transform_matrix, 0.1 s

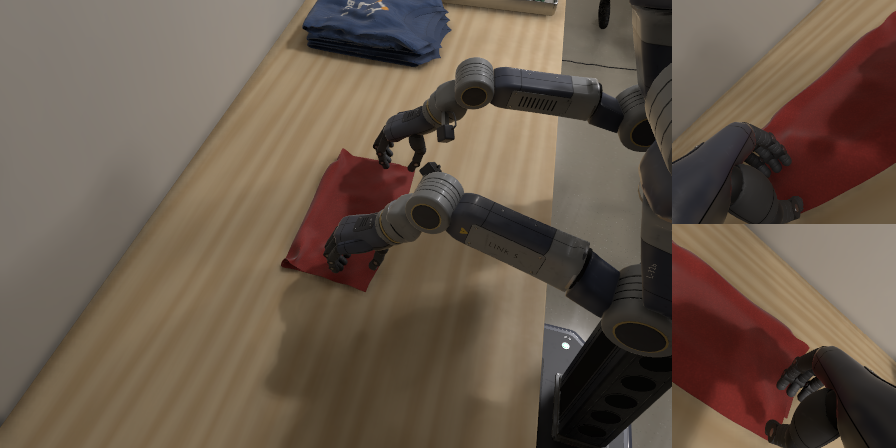R 424 -133 29, 1 0 -100, 100 2 1, 36, tips 15 22 124, 21 72 125, 4 72 125, -13 73 122, -27 75 109. L 434 126 29, 2 0 -100, -100 6 -2, 36, tips 15 -21 124, 21 -72 125, 4 -72 125, -12 -73 122, -27 -75 109. Base. Camera 280 662 778, 22 -61 -76, -95 -31 -3
right matrix: -0.021 1.000 0.014 0.424 1.000 0.021 0.000 -0.133 0.000 0.014 -1.000 0.029; gripper: 0.036; thumb: 0.015 0.022 0.124; index: 0.021 0.072 0.125; middle: 0.004 0.072 0.125; ring: -0.013 0.073 0.122; little: -0.027 0.075 0.109
left matrix: -0.061 -0.998 0.015 0.434 -0.998 0.061 0.000 0.126 0.000 -0.015 -1.000 0.029; gripper: 0.036; thumb: 0.015 -0.021 0.124; index: 0.021 -0.072 0.125; middle: 0.004 -0.072 0.125; ring: -0.012 -0.073 0.122; little: -0.027 -0.075 0.109
base: 0.000 0.000 0.000

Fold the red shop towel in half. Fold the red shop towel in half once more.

right matrix: -0.021 1.000 0.014 0.423 1.000 0.021 0.000 -0.133 0.000 0.014 -1.000 0.020; thumb: 0.015 0.021 0.124; middle: 0.004 0.073 0.125
left matrix: -0.061 -0.998 0.014 0.432 -0.998 0.061 -0.001 0.126 0.000 -0.014 -1.000 0.020; middle: 0.004 -0.073 0.125; ring: -0.012 -0.072 0.122
